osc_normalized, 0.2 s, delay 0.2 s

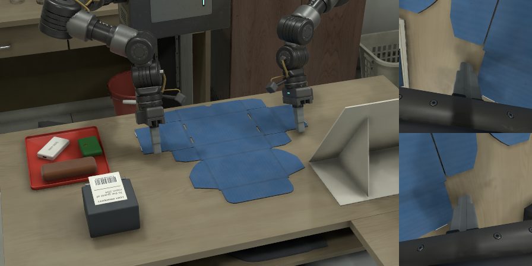R 632 -245 25, 43 -3 -90, 90 -6 44, 0. L 660 184 15, 44 -3 -90, -90 6 -44, 0. Base. Camera 2052 -633 1045, -79 28 -55, 34 94 0

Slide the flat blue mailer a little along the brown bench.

[-0.003, -0.001, -0.030, 0.000, 0.000, 0.000, 0.98, 0.000, 0.000, 0.000, 0.000, 0.000, 0.000, 1.00, 0.000, 0.000, 0.000]
